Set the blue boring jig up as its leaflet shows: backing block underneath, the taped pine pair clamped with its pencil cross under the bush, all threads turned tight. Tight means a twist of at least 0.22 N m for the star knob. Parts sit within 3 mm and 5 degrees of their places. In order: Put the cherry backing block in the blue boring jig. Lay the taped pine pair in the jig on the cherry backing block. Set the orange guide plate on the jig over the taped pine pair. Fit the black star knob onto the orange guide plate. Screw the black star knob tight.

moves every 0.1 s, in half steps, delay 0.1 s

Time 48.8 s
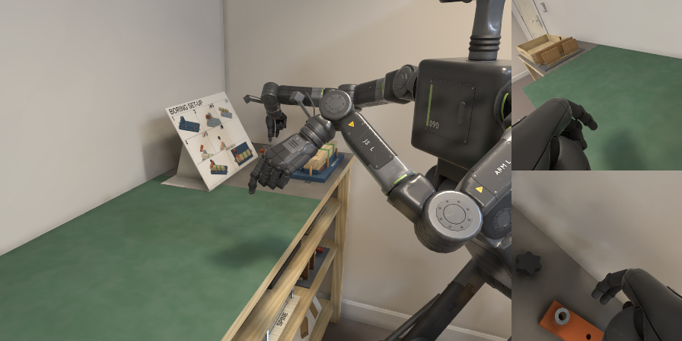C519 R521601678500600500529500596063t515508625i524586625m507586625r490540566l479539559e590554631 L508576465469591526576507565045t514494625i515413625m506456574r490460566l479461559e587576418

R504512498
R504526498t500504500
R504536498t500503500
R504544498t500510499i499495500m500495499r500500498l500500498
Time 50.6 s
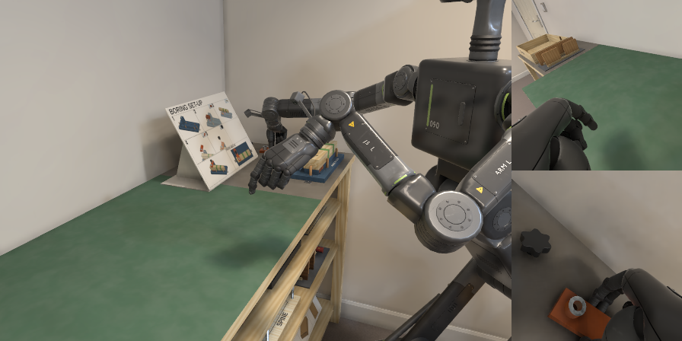C519 R522615678499600500529500596037t515519625i524571626m507571626r490540566l478539560e590560629 L508576465469591526576507565045t514494625i515413625m506456574r490460566l479461559e587576418

Rt501516496i499494498m499495497r500500498l500500498
Rt502525493i499489497m499490496r500500497l501500497
Rt502527492i499488497m499488496r500500497
R502498500t503527492i499487497m500487496r500500497l501501497
R502492500r500500497
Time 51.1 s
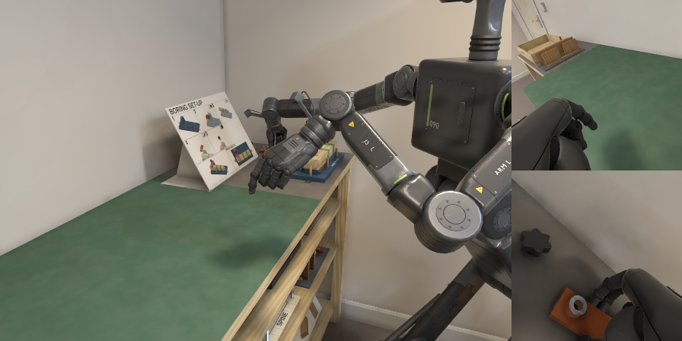C519 R522616678500600500529500596034t515521624i524570625m506570625r490540563l479540557e590560629 L508576465469591526576507565045t514494625i515413625m506456574r490460566l479461559e587576418

R502480498t502526493i498486497r500500497l500500498
R502466498r500500497l500500498
R504456498
R504454498r500501497l500501498
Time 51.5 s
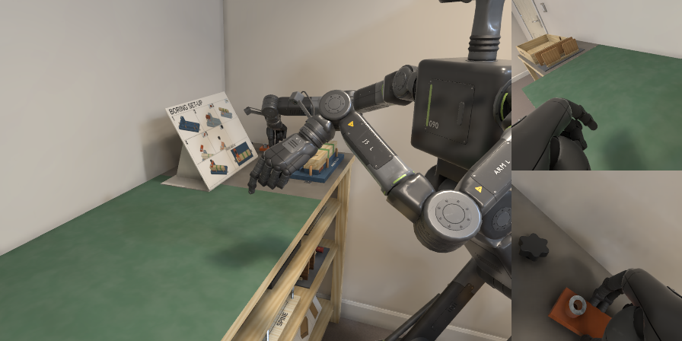C519 R522611678500600501530500596034t515521624i523570625m507570625r490540559l479540554e591558630 L508576465469591526576507565045t514494625i515413625m506456574r490460566l479461559e587576418

R502464498
R502476498
R502488498r500501499l500501498
hold
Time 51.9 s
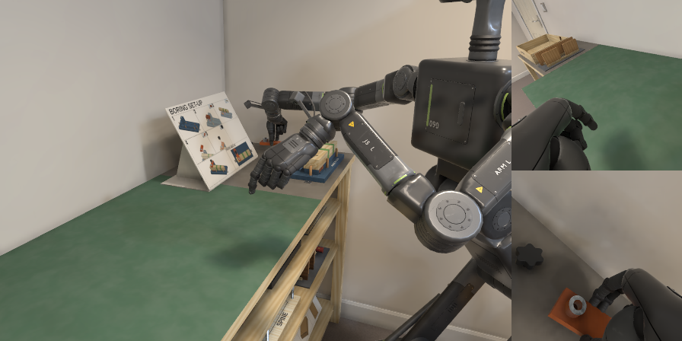C519 R522606678500600501530500596034t515521624i523570625m507570625r490541557l478541552e591556631 L508576465469591526576507565045t514494625i515413625m506456574r490460566l479461559e587576418

hold
Rr499501499
hold
R502494496500498500500
R500490494500492500500
R498484492500484500500
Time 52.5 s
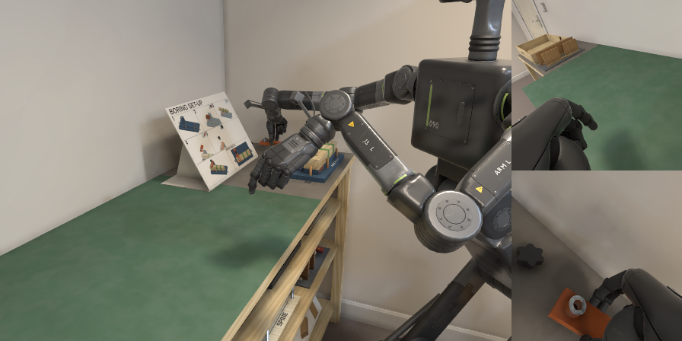C519 R521606678500600500527500596034t515521624i523570625m507570625r490542556l478542551e592556631 L508576465469591526576507565045t514494625i515413625m506456574r490460566l479461559e587576418

R497478486500472500500e527472518
R495472478500462502500e537470522
R494468472498454502500e543486517
R494464468498448502500
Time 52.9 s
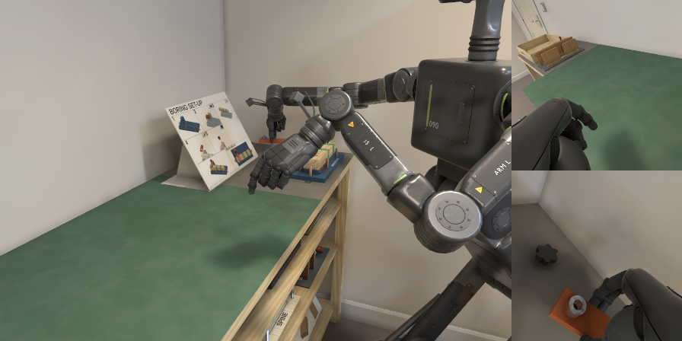C519 R520601674499600500503500600034t515521624i523570625m507570625r490542556l478542551e598551635 L508576465469591526576507565045t514494625i515413625m506456574r490460566l479461559e587576418

R496464466500444500500
R500462466500440502500
R504462464500440502500
R508464463500440502500
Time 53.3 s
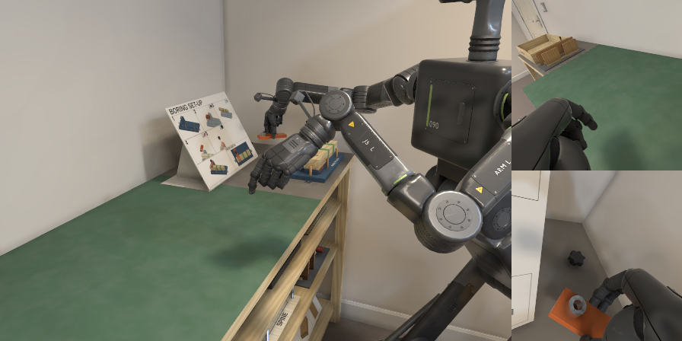C519 R519595667499600499462500593034t515521624i523570625m507570625r490542556l478542551e608558635 L508576465469591526576507565045t514494625i515413625m506456574r490460566l479461559e587576418

R508464461500438502500
R512466459500436502500
R513466457500436502500e536518496
R517470455500436500500e532512496
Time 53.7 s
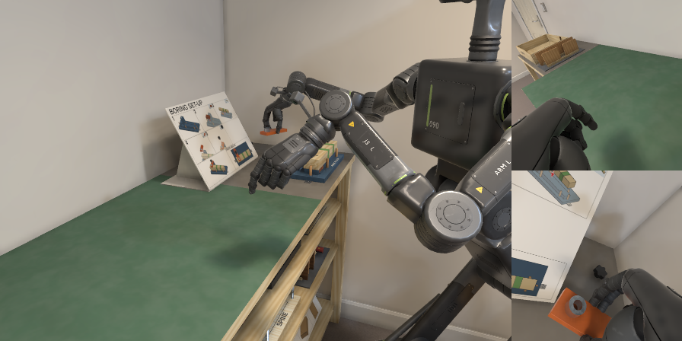C519 R521588659498600499426499567034t515521624i523570625m507570625r490542556l478542551e616563634 L508576465469591526576507565045t514494625i515413625m506456574r490460566l479461559e587576418

R521472453500436500500e530512496
R525474452500438502500
R527476450502438502500
R529476448502436500500
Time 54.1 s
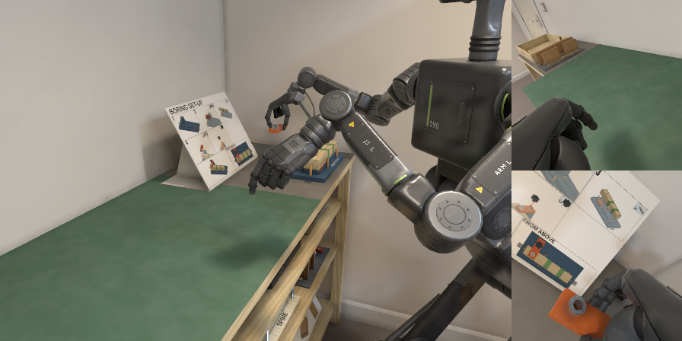C519 R526583650497600499404498528034t515521624i523570625m507570625r490542556l478542551e621566633 L508576465469591526576507565045t514494625i515413625m506456574r490460566l479461559e587576418

R531480446500436500500
R535482444500436500500
R537484442500438500500
R538488440500436498500
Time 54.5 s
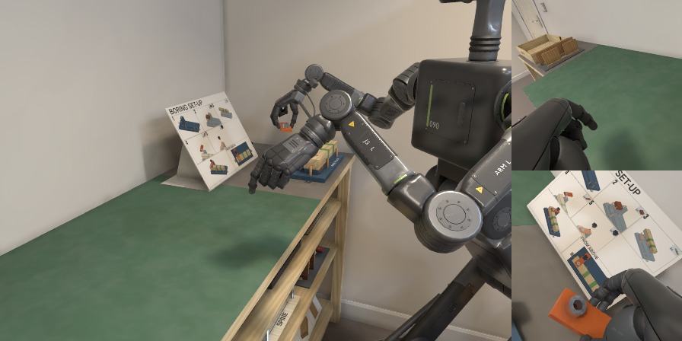C519 R532580639497600499401497484034t515521624i523570625m507570625r490542556l478542551e624568632 L508576465469591526576507565045t514494625i515413625m506456574r490460566l479461559e587576418

R538492436500436498500
R538494434500436498500e504496502
R540498430500436498500
R538502426502436498500
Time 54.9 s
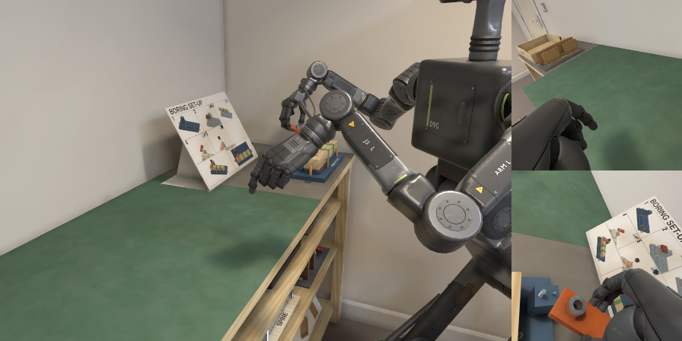C519 R540579625498600499419498442034t515521624i523570625m507570625r490542556l478542551e625568632 L508576465469591526576507565045t514494625i515413625m506456574r490460566l479461559e587576418

R535508422502438496500
R530516424500442496500
R524524432500450496500
R517530447500462496500
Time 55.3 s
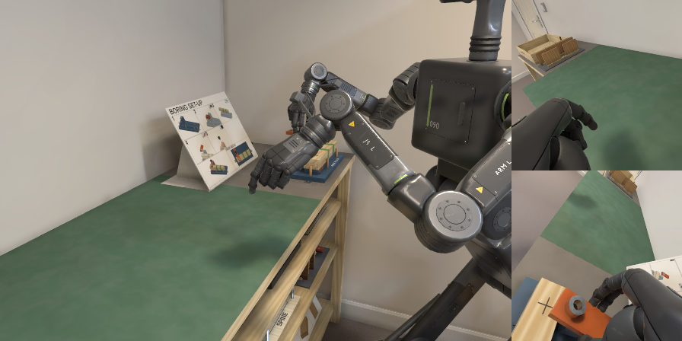C519 R546583611500600500448500414034t515521624i523570625m507570625r490542556l478542551e624568632 L508576465469591526576507565045t514494625i515413625m506456574r490460566l479461559e587576418

R510530463500476498500
R505528480498486500500
R502520492
R500510498
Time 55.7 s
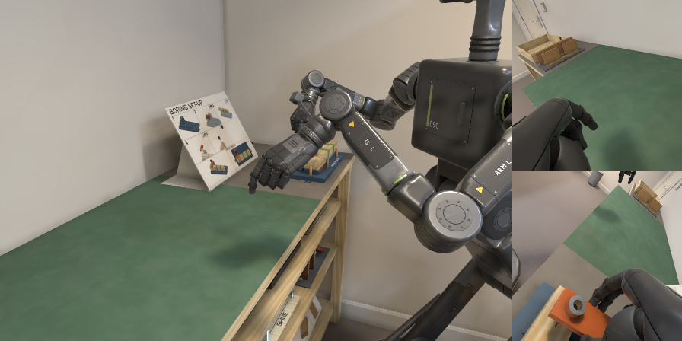C519 R548589606501600499459499409034t515521624i523570625m507570625r490542556l478542551e624570631 L508576465469591526576507565045t514494625i515413625m506456574r490460566l479461559e587576418

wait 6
R500498498
hold
hold
hold
hold
R502500498
R502502498
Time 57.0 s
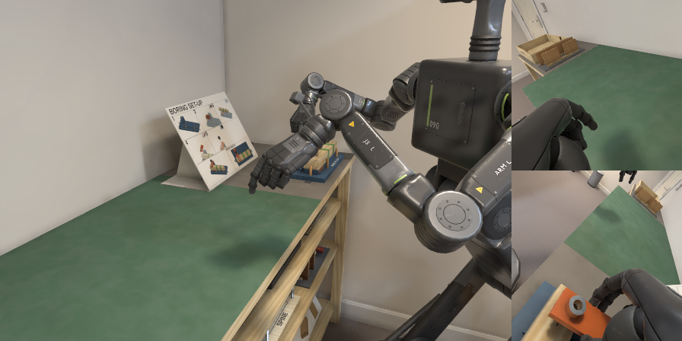C519 R547590606501600499459499409034t515521624i523570625m507570625r490542556l478542551e624570631 L508576465469591526576507565045t514494625i515413625m506456574r490460566l479461559e587576418

R502506498
R500506498
R500508498
R500508498
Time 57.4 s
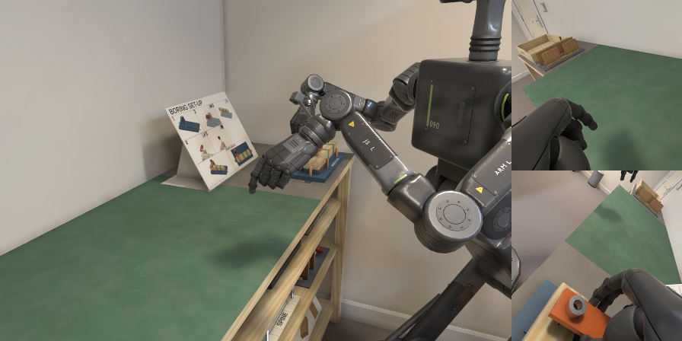C519 R548592606501600499459499409034t515521624i523570625m507570625r490542556l478542551e625571630 L508576465469591526576507565045t514494625i515413625m506456574r490460566l479461559e587576418

R500508498e504496502
R500508498
R502508498
R502508498
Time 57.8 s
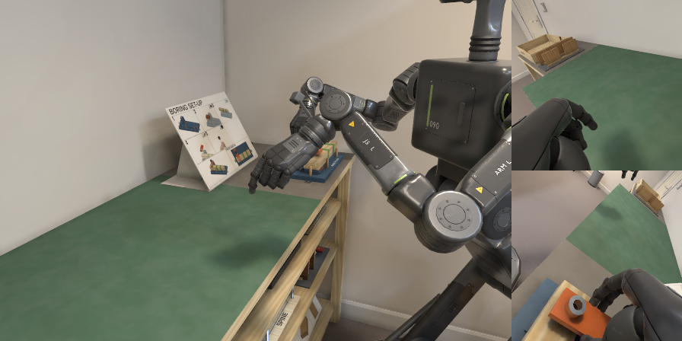C519 R548594606501600499459499409034t515521624i523570625m507570625r490542556l478542551e626570630 L508576465469591526576507565045t514494625i515413625m506456574r490460566l479461559e587576418

R500508498
R500508498
R500508498
R500506498
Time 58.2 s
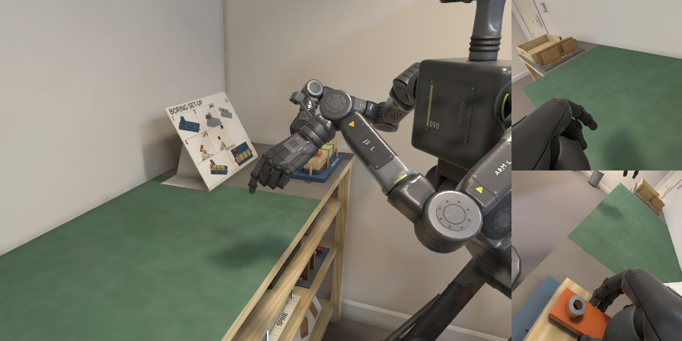C519 R548596606501600499459499409034t515521624i523570625m507570625r490542556l478542551e626571630 L508576465469591526576507565045t514494625i515413625m506456574r490460566l479461559e587576418

hold
R502502498
hold
hold
R500498498500500500500
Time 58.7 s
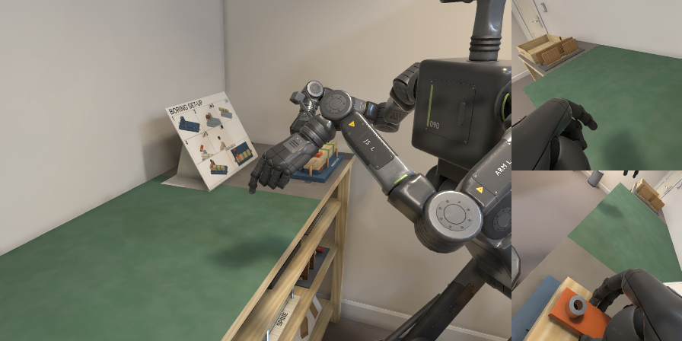C519 R548596606501600498459499409034t515521624i523570625m507570625r490542556l478542551e627571630 L508576465469591526576507565045t514494625i515413625m506456574r490460566l479461559e587576418

hold
hold
hold
R500496498
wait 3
Rt502524494r500501500
R500498498t501512498i500494499m499494498
Rt500499500i500501500m500500501r500499500
Rm500501500r500499500
Rt500499500i500502500m500502500
Rt500499500i500502500m500502500
Rt500497500i500503500m500503500
Rt500492500i500508500m500508500r500498502l500499501
